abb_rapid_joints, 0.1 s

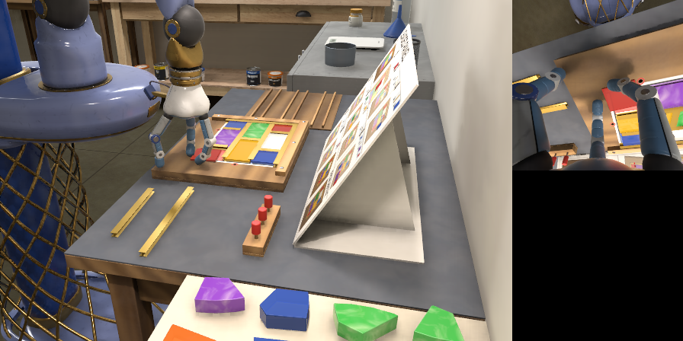R joints 19 30 1 131 -7 21 -57, 371 -113 31, -4 -3 -100, 70 71 -5, 57, tips 0 -60 147, 22 12 146, -21 12 146. Torso joints 585. Base. Camera 739 -929 435, -24 86 -45, 97 26 -2
MoveAbsJ [18.9,29.6,0.8,131.4,-7.4,20.8,-56.8], vmax, fine, tool0;
g_MoveTo 56.8;
Set_thumb [0.0,-60.0,146.8];
Set_index [21.8,12.4,146.2];
Set_middle [-21.0,11.9,146.1];
Set_torso [585.3];
Set_base [0.0,0.0,0.0];

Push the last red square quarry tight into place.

MoveAbsJ [18.3,30.6,0.9,129.1,-7.2,22.1,-56.1], vmax, fine, tool0;
g_MoveTo 56.7;
Set_thumb [0.0,-60.5,146.3];
Set_index [20.8,12.4,147.2];
Set_middle [-21.6,12.2,146.4];
Set_base [0.0,-0.1,0.0];
